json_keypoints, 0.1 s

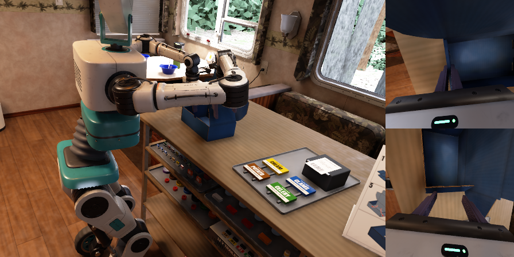R 521 -99 143, 26 9 -96, 96 -8 26, 80. L 500 143 56, 17 1 -99, 7 -100 0, 9. Base. Camera -179 -1020 628, 45 77 -45, 88 -46 11
{"right": {"points": [489.5, -109.8, 258.4, 472.5, -94.8, 130.3, 569.3, -102.5, 155.9]}, "left": {"points": [480.2, 142.0, 174.6, 501.1, 128.5, 56.3, 499.1, 157.3, 56.2]}, "base": [0.0, 0.0, 0.000]}

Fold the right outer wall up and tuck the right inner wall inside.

{"right": {"points": [483.8, -67.5, 255.4, 479.9, -64.4, 125.5, 573.2, -73.2, 161.1]}, "left": {"points": [479.7, 141.6, 174.7, 500.7, 129.7, 56.4, 498.9, 155.6, 56.3]}, "base": [0.0, -0.1, 0.000]}
